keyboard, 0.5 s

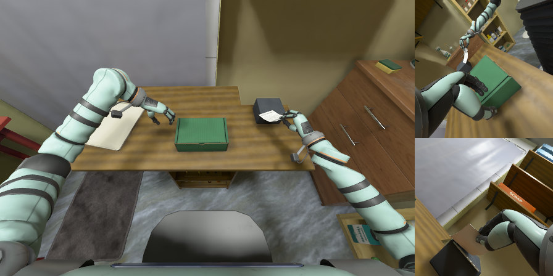R 301 423 360, -25 60 76, -20 -80 56, 0, tips 13 35 103, 18 41 105, 4 43 105. L -171 428 345, 4 100 0, -100 4 -4, 36, tips 13 -15 104, 18 -64 105, 4 -63 105. Base. Head 0 48. Camera 1317, 0 85 53, 100 0 0

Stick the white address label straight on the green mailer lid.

R> a63 r35 s16 k1 q20 j1 index 0 1 1 middle 0 0 -1
